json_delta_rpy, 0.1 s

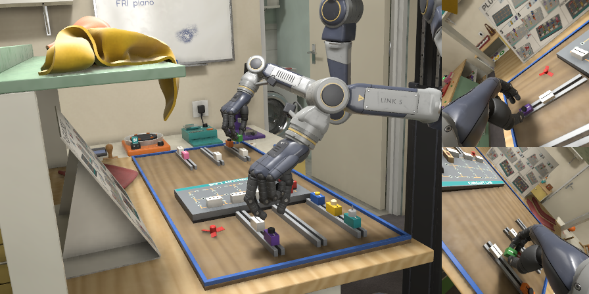R 377 -364 88, 0 0 -100, 95 32 -1, 13, tips 15 34 124, 24 61 125, 6 62 125, -10 41 58, -21 41 52. L 550 282 89, 0 0 -100, -100 0 0, 25, tips 15 -27 124, 23 -67 125, 6 -67 125, -10 -40 66, -21 -39 59. Base. Camera 881 1039 424, -29 -92 -24, -95 32 -6

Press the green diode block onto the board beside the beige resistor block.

{"right": {"position": {"x": 3.6, "y": 15.9, "z": 0.0}, "rotation": {"roll": -0.1, "pitch": 0.0, "yaw": 8.0}, "grip": 0.00}}
